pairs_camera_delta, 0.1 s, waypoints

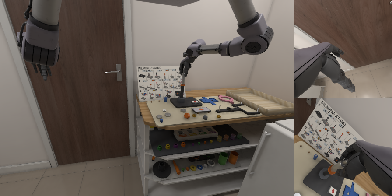R 272 -176 1010, 1 92 38, -29 -36 89, 29, tips 15 23 124, 22 68 125, 5 67 125, -12 42 56, -28 40 52. L -600 -131 818, -1 92 38, 44 35 -83, 96, tips 15 12 123, 26 -105 124, 5 -106 125, -16 -106 122, -40 -102 103. Base. Camera 471, 1 -92 -38

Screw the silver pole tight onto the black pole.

R: position x=+1 y=-1 z=-2 rotation rx=+0.0 ry=-31.9 rz=-12.6 grip=-1 thumb thumb_x=+0 thumb_y=+2 thumb_z=+0 index index_x=+0 index_y=+0 index_z=+0 middle middle_x=+0 middle_y=+1 middle_z=+0 ring ring_x=+0 ring_y=-1 ring_z=+8 little little_x=+1 little_y=-2 little_z=+7 | L: position x=+0 y=+0 z=+0 rotation rx=+0.0 ry=-0.1 rz=+0.1 | base forward=-1 left=+0 turn_left=+0.0
